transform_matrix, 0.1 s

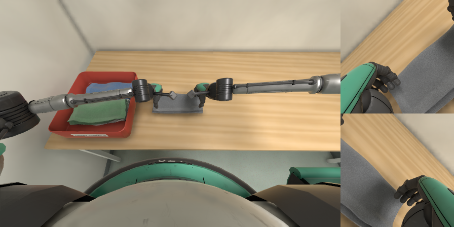R 442 -146 877, 0 0 -100, 99 15 0, 56, tips 15 12 124, 21 82 125, 4 82 125, -13 83 122, -28 84 109. L 440 62 877, 1 0 -100, -99 15 -1, 56, tips 15 -11 125, 21 -82 125, 4 -82 125, -13 -83 122, -28 -84 109. Base. Head 0 57. Camera 93 0 1355, 49 0 -87, 0 -100 0
right matrix: -0.148 0.989 0.000 0.442 0.989 0.148 -0.003 -0.146 -0.003 -0.001 -1.000 0.877; gripper: 0.056; thumb: 0.015 0.012 0.124; index: 0.021 0.082 0.125; middle: 0.004 0.082 0.125; ring: -0.013 0.083 0.122; little: -0.028 0.084 0.109
left matrix: -0.154 -0.988 0.010 0.440 -0.988 0.154 -0.003 0.062 0.002 -0.011 -1.000 0.877; gripper: 0.056; thumb: 0.015 -0.011 0.125; index: 0.021 -0.082 0.125; middle: 0.004 -0.082 0.125; ring: -0.013 -0.083 0.122; little: -0.028 -0.084 0.109
base: 0.000 0.000 0.000
head: -0.001 0.999

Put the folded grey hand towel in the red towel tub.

right matrix: -0.156 0.988 -0.001 0.439 0.988 0.156 -0.003 -0.145 -0.003 -0.001 -1.000 0.874; gripper: 0.054; thumb: 0.015 0.013 0.124; index: 0.021 0.081 0.125; middle: 0.004 0.081 0.125; ring: -0.013 0.082 0.122; little: -0.027 0.084 0.109
left matrix: -0.163 -0.986 0.019 0.437 -0.987 0.163 -0.003 0.062 0.000 -0.019 -1.000 0.873; gripper: 0.054; thumb: 0.014 -0.011 0.124; index: 0.021 -0.081 0.125; middle: 0.004 -0.081 0.125; ring: -0.013 -0.082 0.122; little: -0.028 -0.083 0.109
